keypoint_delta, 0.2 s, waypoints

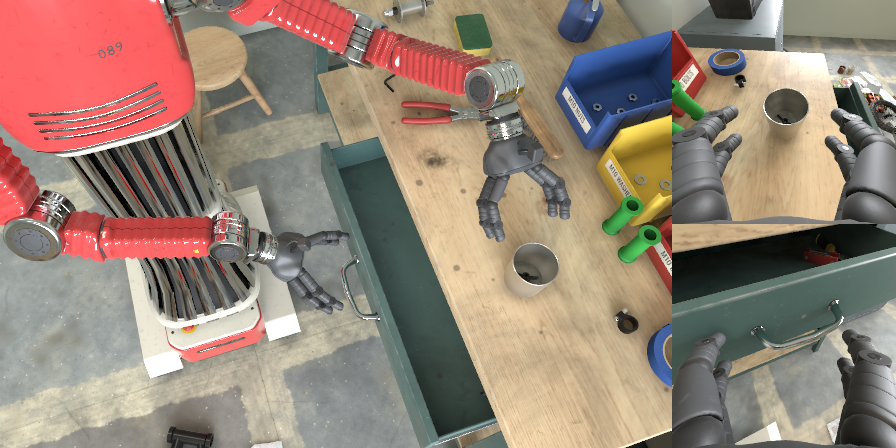R 0 1120 426, 82 57 -7, -9 0 -100, 126, tips 19 -74 146, 18 74 147, -18 74 147, -18 -74 147. L 326 911 439, 28 57 -78, -94 0 -34, 104, tips 18 60 147, 18 -60 147, -18 -60 147, -18 59 147. Camera 1929, 0 90 43, 100 0 0

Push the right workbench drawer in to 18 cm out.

R501500501500499499499500499t501498499i500500500m500500500r500500500 L500499500496500499505500502t500500500i500499500m500499500r500501500
